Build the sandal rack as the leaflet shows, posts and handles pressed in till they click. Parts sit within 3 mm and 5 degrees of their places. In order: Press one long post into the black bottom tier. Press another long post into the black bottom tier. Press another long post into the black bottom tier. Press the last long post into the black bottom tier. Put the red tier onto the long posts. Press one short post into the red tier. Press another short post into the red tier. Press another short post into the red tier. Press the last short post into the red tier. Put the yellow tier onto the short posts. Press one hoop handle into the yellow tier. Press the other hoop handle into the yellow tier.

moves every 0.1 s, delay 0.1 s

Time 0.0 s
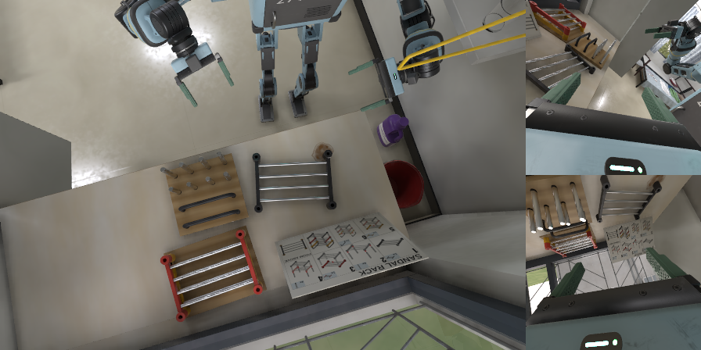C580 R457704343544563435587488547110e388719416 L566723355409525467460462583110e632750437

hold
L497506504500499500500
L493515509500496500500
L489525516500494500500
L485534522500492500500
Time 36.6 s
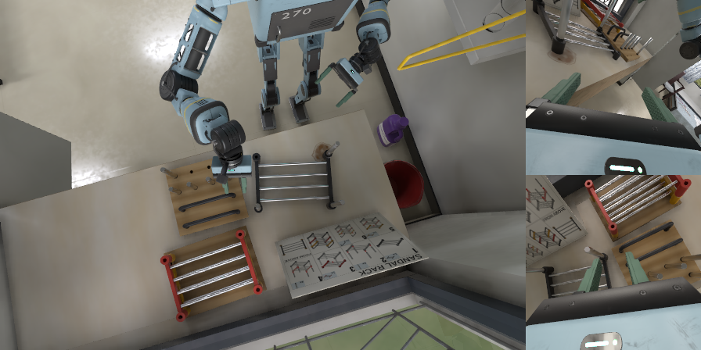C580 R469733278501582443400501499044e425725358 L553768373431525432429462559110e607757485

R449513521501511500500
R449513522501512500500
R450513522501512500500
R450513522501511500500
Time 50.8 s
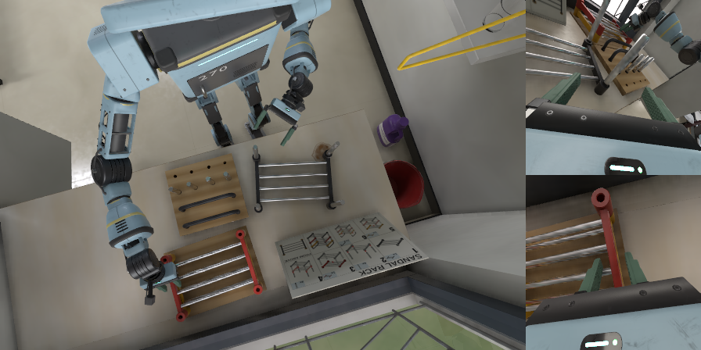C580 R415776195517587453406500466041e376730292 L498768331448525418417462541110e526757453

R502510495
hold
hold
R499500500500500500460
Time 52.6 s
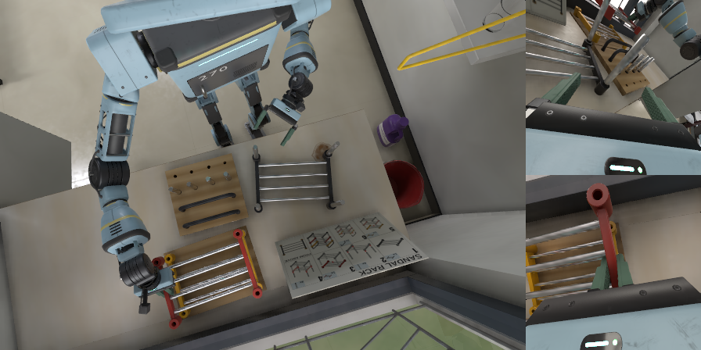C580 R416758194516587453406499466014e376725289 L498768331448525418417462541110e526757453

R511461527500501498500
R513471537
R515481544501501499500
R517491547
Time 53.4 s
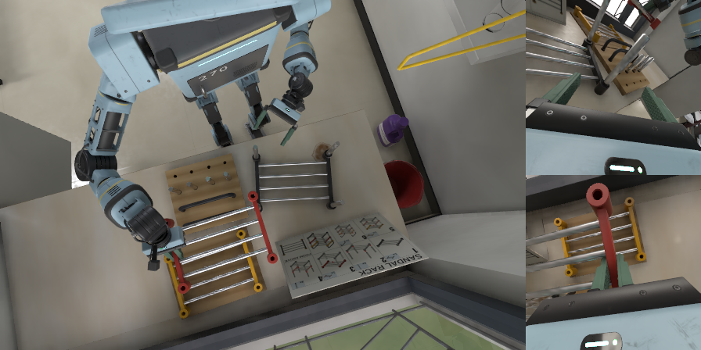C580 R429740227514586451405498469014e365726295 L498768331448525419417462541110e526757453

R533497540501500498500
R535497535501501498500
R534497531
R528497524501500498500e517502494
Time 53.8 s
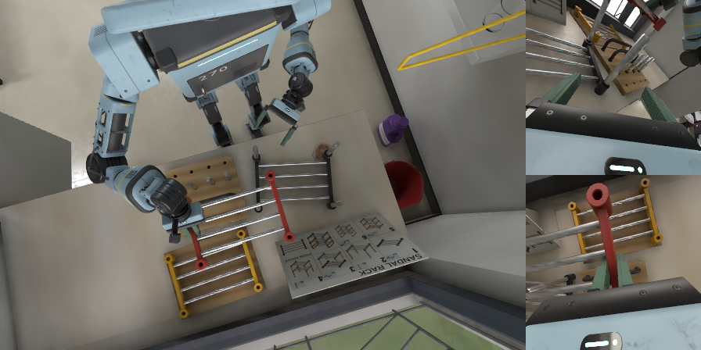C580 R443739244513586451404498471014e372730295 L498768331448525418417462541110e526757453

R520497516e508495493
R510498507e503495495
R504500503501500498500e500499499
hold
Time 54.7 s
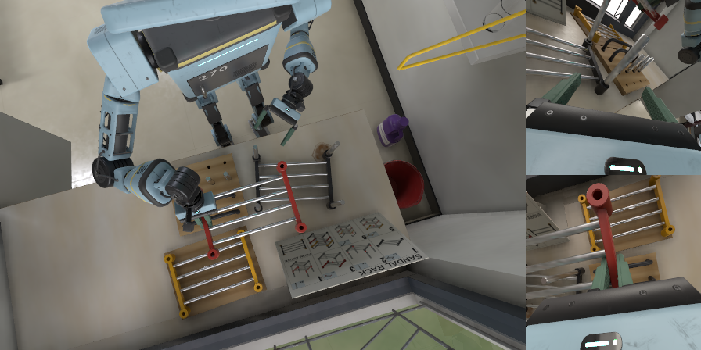C580 R450739250514587452404500471014e377730292 L498768331448525419417462541110e526757453

B496515494
B495518492
B494521491
B493525490
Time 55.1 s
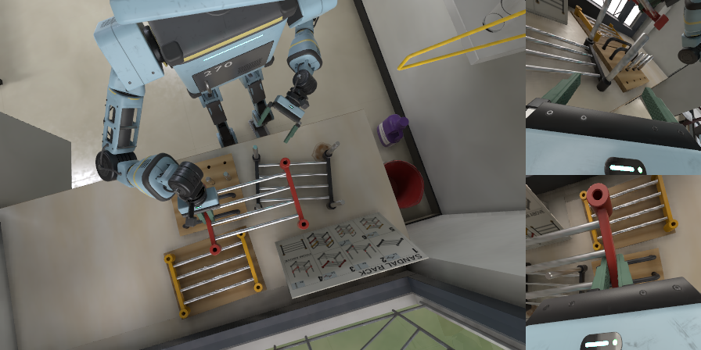C580 R452739254513587452404500473014e380730298 L502768335446525419418462543110e532757456

B493529488
B492531487
B491533486
B490535485
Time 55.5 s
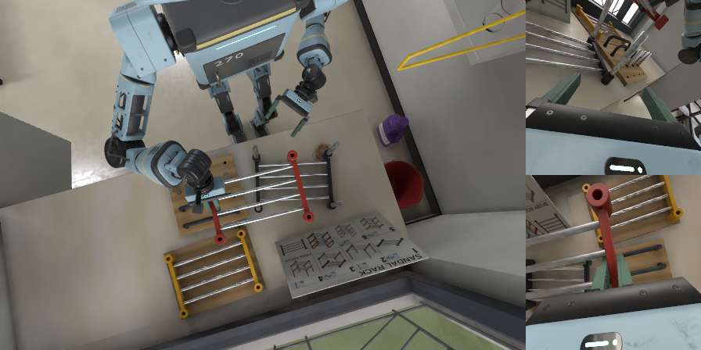C580 R457739264512587452403500477014e388730312 L511768343443525422420462546110e547757464

B490536485
B490537485
B490538484
B490538484
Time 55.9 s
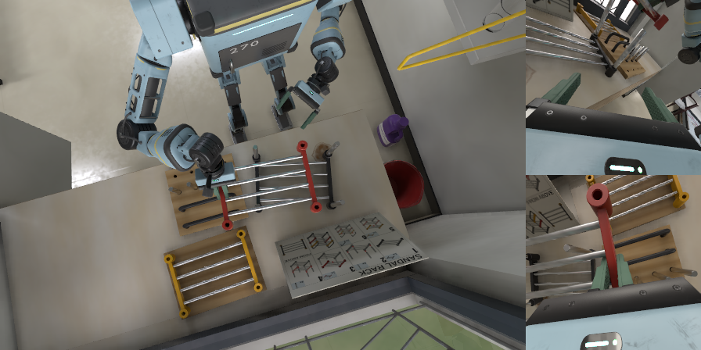C580 R463739274510587451402500481014e395730323 L519768350440525424422462549110e559757469

B490537484
B490536485
B491535486
B491534486
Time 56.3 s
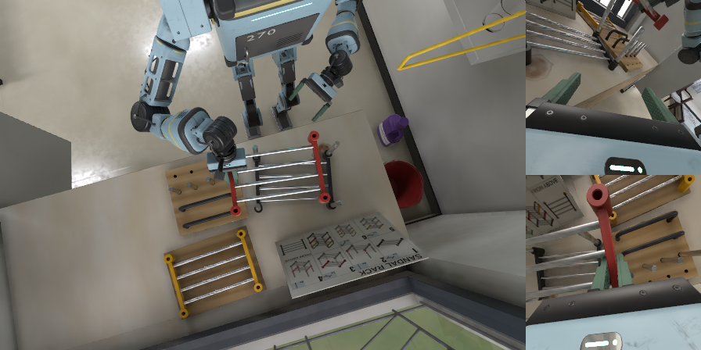C580 R470739285507587451401500485014e404730337 L530768358436525427424462553110e575757475

B491531487
B492528488
B493525490
B494521491
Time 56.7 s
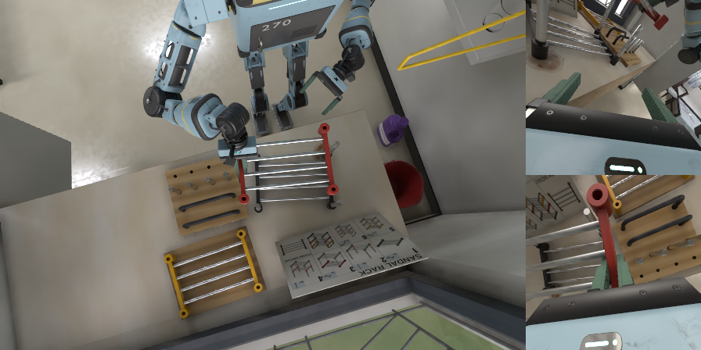C580 R477739295505587450401500490014e415730351 L541768366433525430427462556110e592757480

B495518492
B496515494
B497511496
B498506497
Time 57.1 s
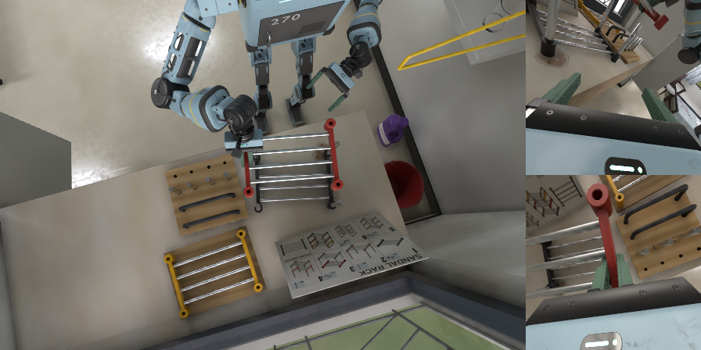C580 R481739299504587450400500492014e418730356 L546768369432525431428462558110e598757482

hold
hold
hold
hold
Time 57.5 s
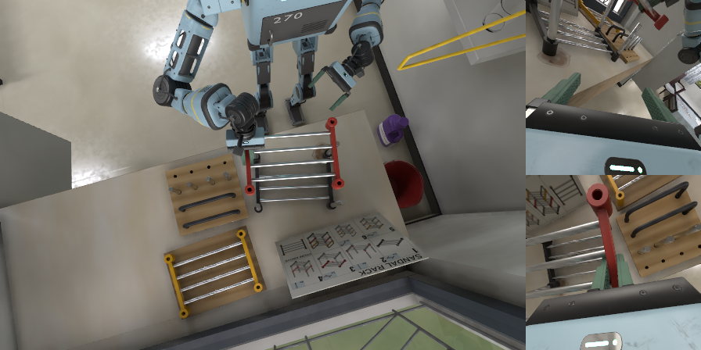C580 R481739300504587450400500492014e419730357 L546768369431525432428462558110e599757482

hold
hold
hold
R505501491
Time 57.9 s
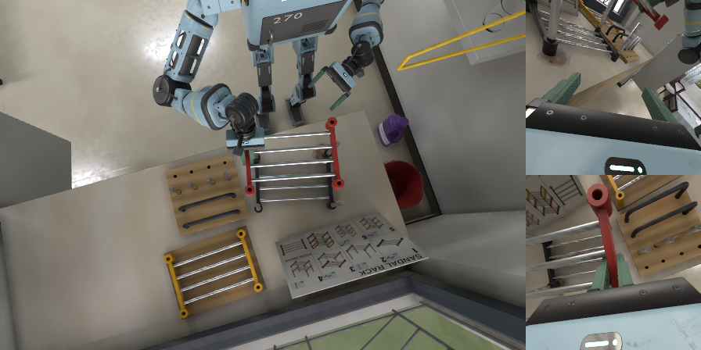C580 R481739300504587450400500492014e419730357 L546768369431525432428462558110e599757482

R510504482500501498500
R514505477
R514505476499501499500
R510507483
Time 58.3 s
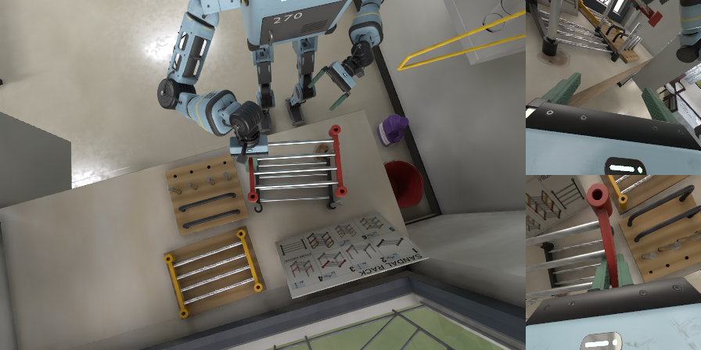C580 R485741294503587451400500494014e424730354 L546768369432525432428462558110e599757483

R506508491
R502509497
R501509500500500498500
R500509501
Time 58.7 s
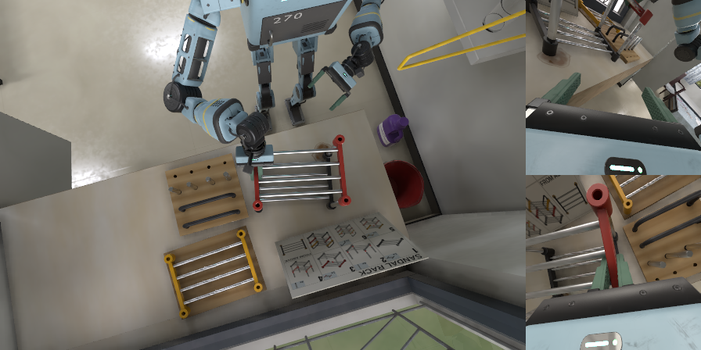C580 R488744288502586450400499494014e428731353 L546768369431525432428462558110e599757482

R500509500
R501510500
R501509501
R500505501
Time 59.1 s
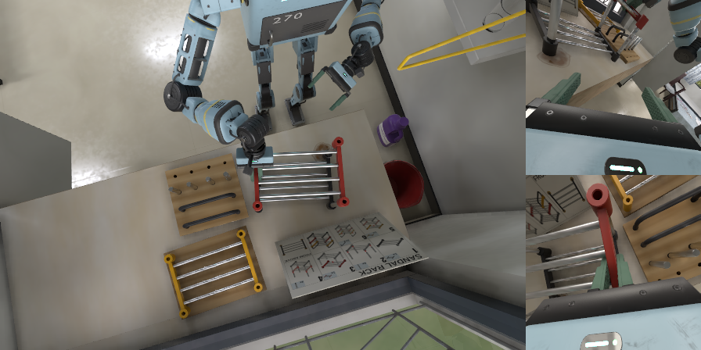C580 R488749288503587450400500495014e427733355 L546768369431525432428462558110e599757482

hold
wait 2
R500502501
R500501500500500501526
R500500500
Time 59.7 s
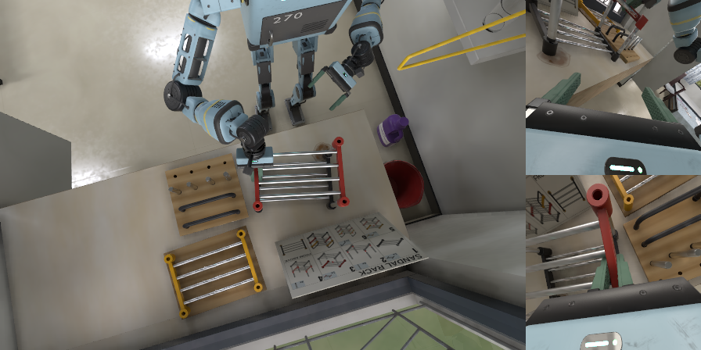C580 R488749288503586450400500495014e427733355 L546768370431525432428462558110e599757483

hold
hold
R500498501
R500490505
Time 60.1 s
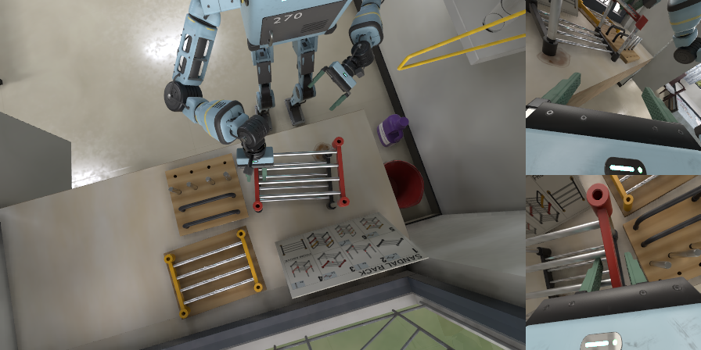C580 R488749288502586450400500495040e427733355 L546768369431525432428462558110e599757482

R498479510
R491472518
R483472524499500500503e478486503
R472487525497501500500e463489515
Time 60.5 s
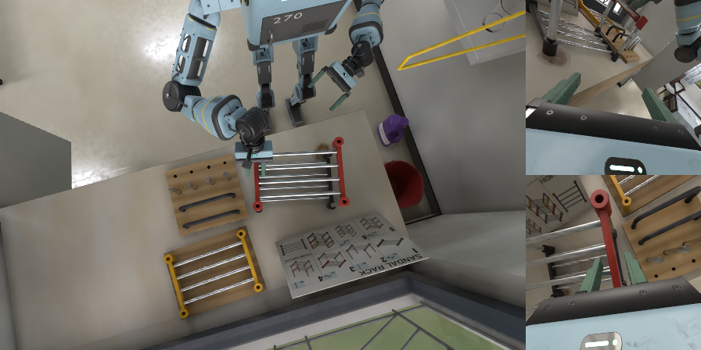C580 R486741293502586450400500495040e426731354 L546768369431525432428462558110e599757482

R462506524496501499500
R459521521497501499500
R461526515497501500500
R468533505497501500500
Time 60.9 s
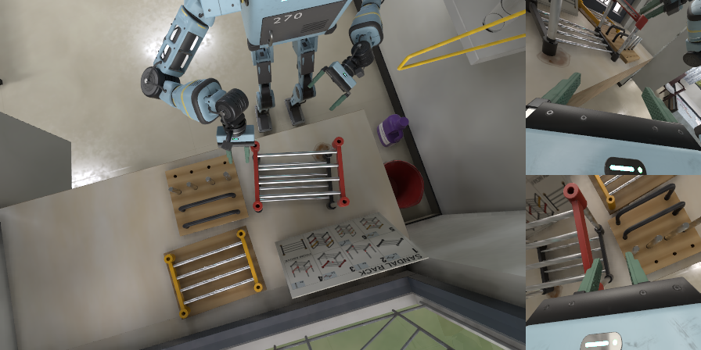C580 R471741303503583445400501496043e407727365 L546768370431525432428462558110e599757482

R477536495497501499500
R487531490
R495521489
R499511493
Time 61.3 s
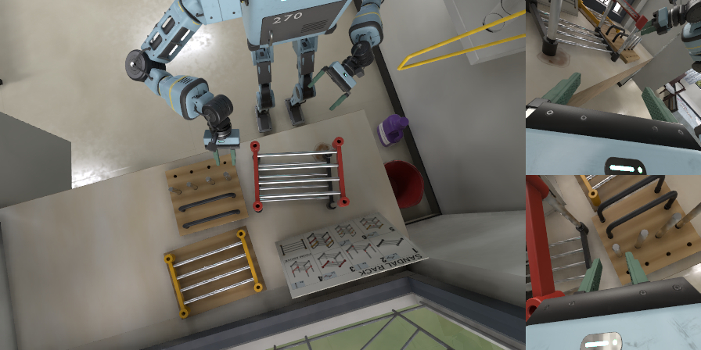C580 R461756302503581442400501497043e397726377 L546768370431525432428462558110e599757482

hold
hold
hold
R499508496
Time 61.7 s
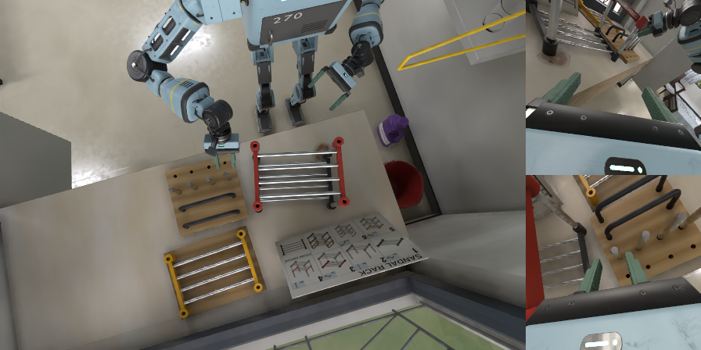C580 R460758300503581442400501497043e398727377 L546768369431525432428462558110e599757482

R499516492
R498521490500500501500
R498521488
R499521487
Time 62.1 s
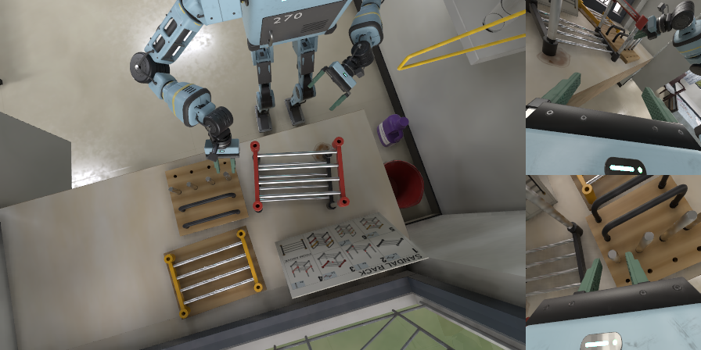C580 R460765297502581442400500497043e399730377 L546768369431525432428462558110e599757482

R500520487
R501517488
R500513490
R500507495
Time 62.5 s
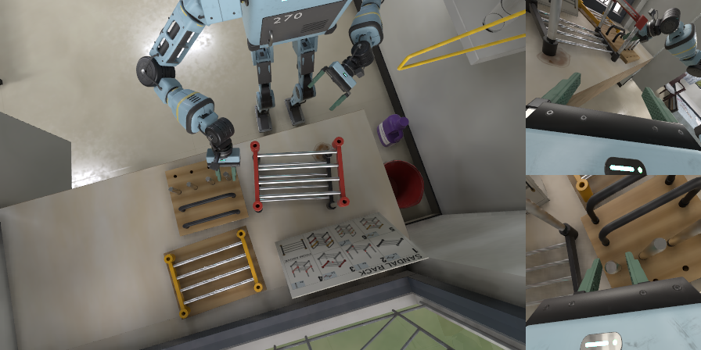C580 R460773291502581442400500497043e403733377 L546768369431525432428462558110e599757483

hold
hold
R500500500500501500460
R500500500500501500460
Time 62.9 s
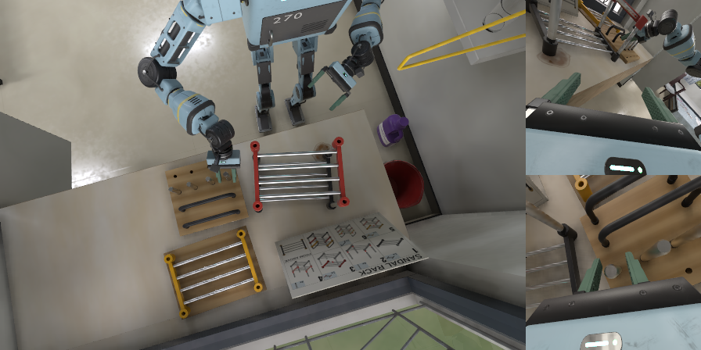C580 R460775290502581442400500497040e404734376 L546768369431525432428462558110e599757482

R500500500500500500467
hold
hold
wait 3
R500488500
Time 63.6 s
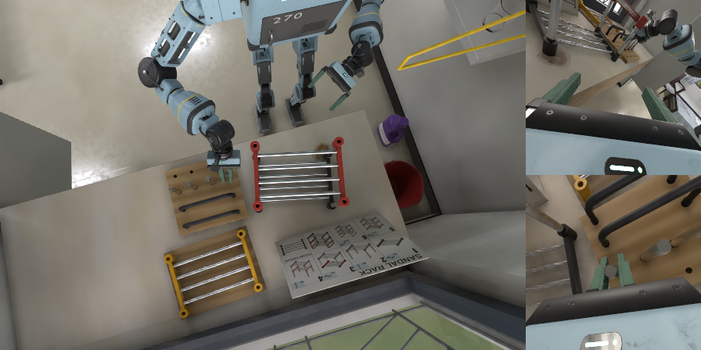C580 R460775290502581442400500497016e404734376 L546768369431525432428462558110e599757482

R500475500e495489493
R500462500
R500454500
R500448499
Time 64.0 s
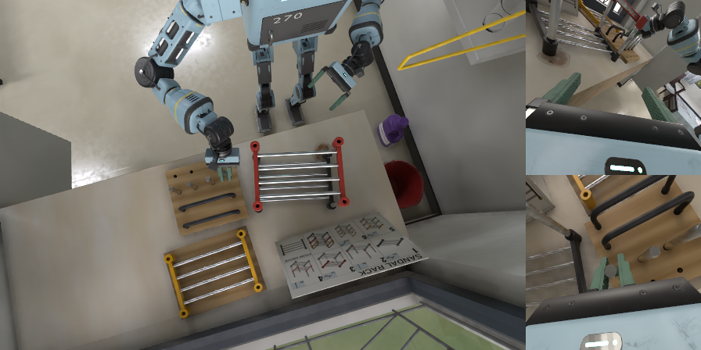C580 R460765290502581442400500497016e402731374 L546768369431525432428462558110e599757482

R500447499
R503447499500499500500
R507448498
R517452495500497500500
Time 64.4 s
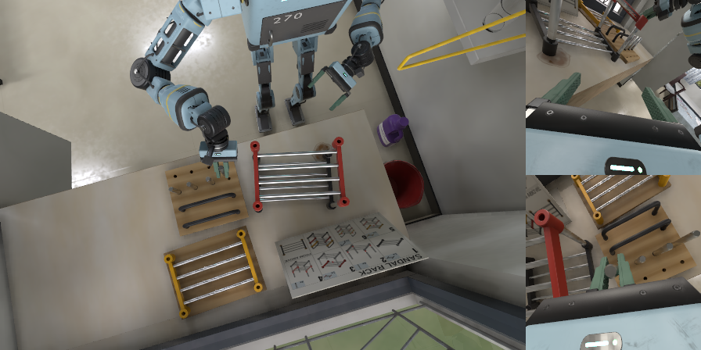C580 R460742290502581442400500497016e403724367 L546768369431525432428462558110e599757482

R527458491500495500500
R538469488500493500500
R547479486500491500500
R551489485500491500500
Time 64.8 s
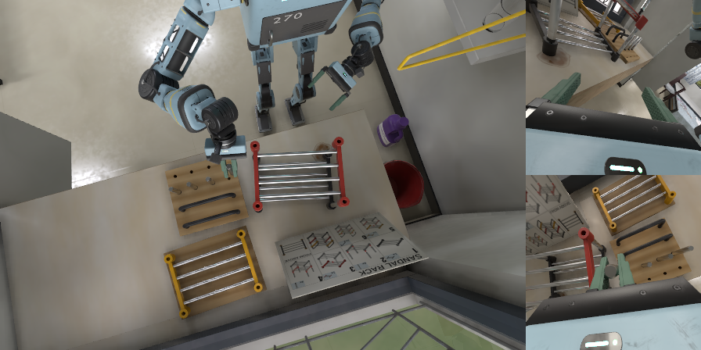C580 R471724287506581442401501490016e414720354 L546768369432525432428462558110e599757482

R551495485499491500500
R552497485499491500500
R552497485500491500500
R553498485500490500500
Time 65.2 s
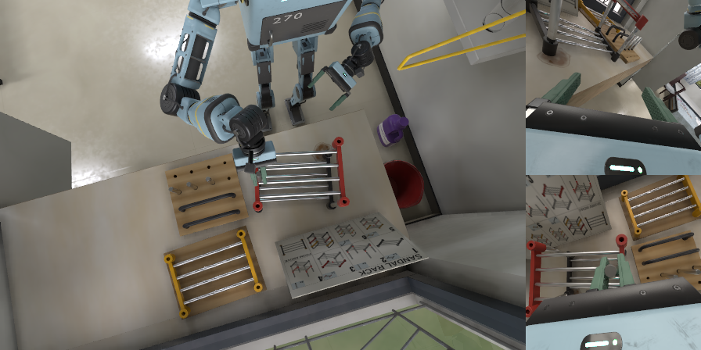C580 R494720281514581444403500476016e431719344 L546768369432525432428462558110e599757482

R553498485499490500500e537490486
R552498485499491499500e536488488
R552497486500491499500
R552498486500490499500
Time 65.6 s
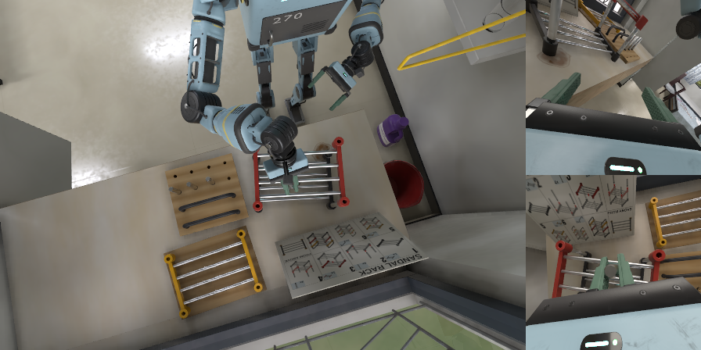C580 R517719275521581446407500463016e449715338 L546768369432525432428462558110e599757482

R552498485499490500500
R550498485499491500500
R547498487500492499500
R537499490500494499500
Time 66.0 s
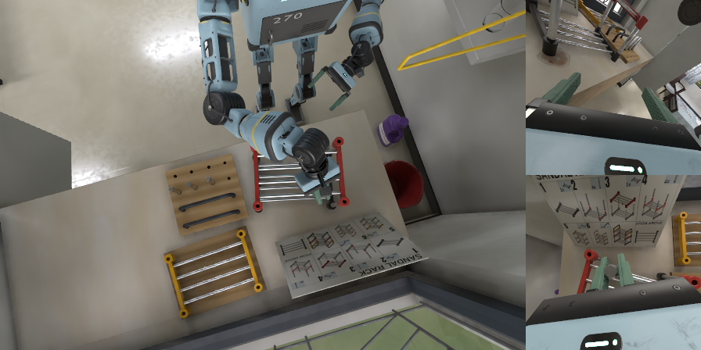C580 R540718269529581450414499450016e467708335 L546768369432525432428462558110e599757482

R526499493499495499500
R513499496
hold
hold
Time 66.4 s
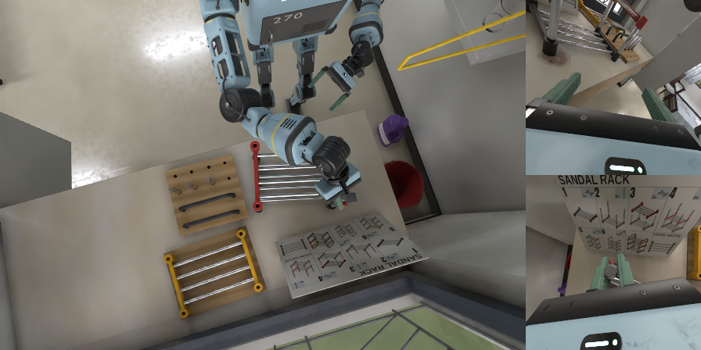C580 R553718266533581452418500443016e478703336 L546768369432525432428462558110e599757482

hold
R508503500501500500500
R517506500
R521508501
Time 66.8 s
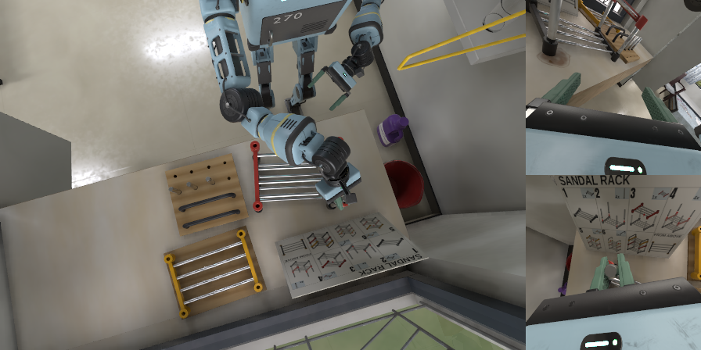C580 R555719266534581452418501443016e481702337 L546768369432525432428462558110e599757482

R519508501500500501500
R511508501
R504508500
R500510500
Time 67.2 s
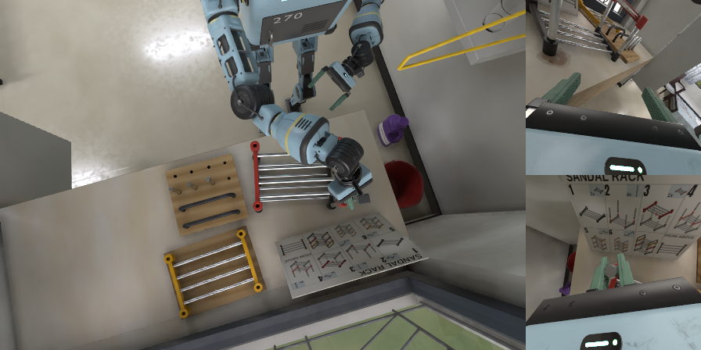C580 R561722266533582452418500443016e486701338 L547768369431525432428462558110e599757482

R500511500
R500513500
R500514500
R500514500
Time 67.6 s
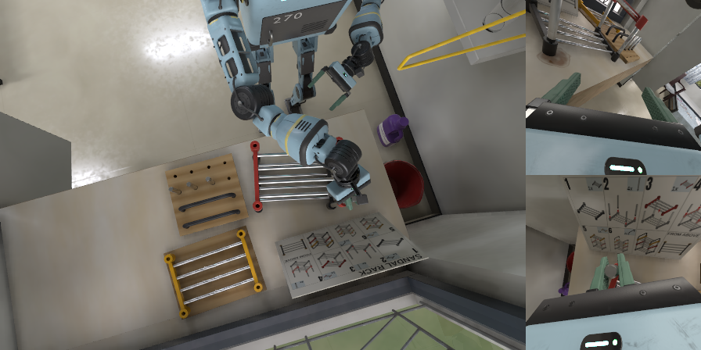C580 R561726266533581452418500443016e486704338 L546768369431525432428462558110e599757482

R499519500
R499520500
R499520499
hold
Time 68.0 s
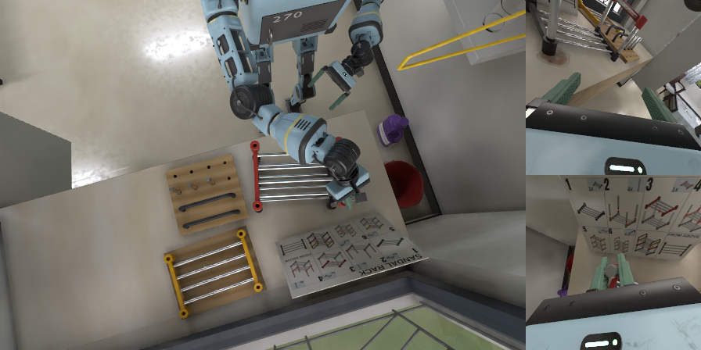C580 R561727266534580451418500443016e485705339 L546768370431525432428462558110e599757483

hold
R499511500
R499503500502500501528
R499501500
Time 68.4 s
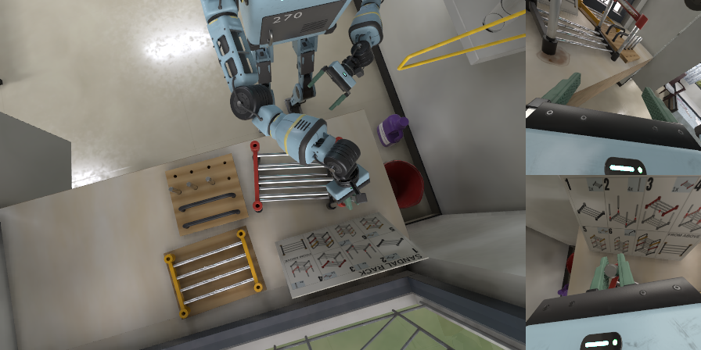C580 R561727266534581451418500443016e485705339 L546768370431525432428462558110e599757483

hold
hold
R500497501
R498489502
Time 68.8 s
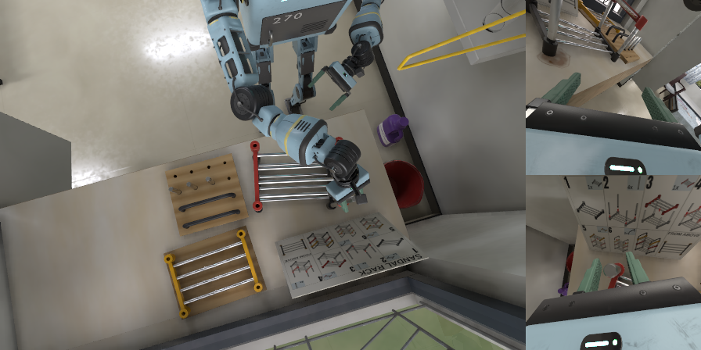C580 R561727266533581452418500443044e485704338 L546768370431525432428462558110e599757482

R496477505
R492465509e491485494
R488458513501501500500
R478460516501503500500
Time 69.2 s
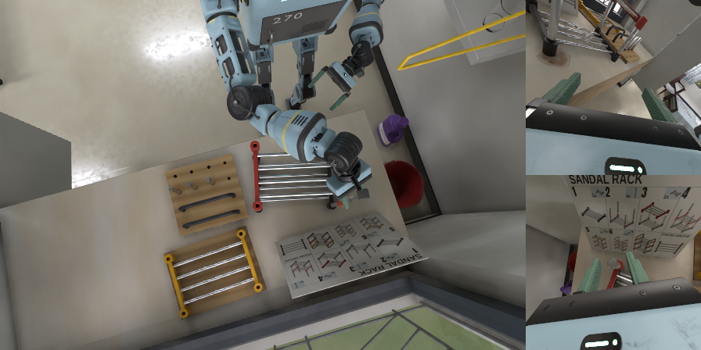C580 R559715269533581452418500443044e483701337 L546768369431525432428462558110e599757482

R467470517501505500500
R457487516500507500500
R452504515500508500500
R450517514501509501500
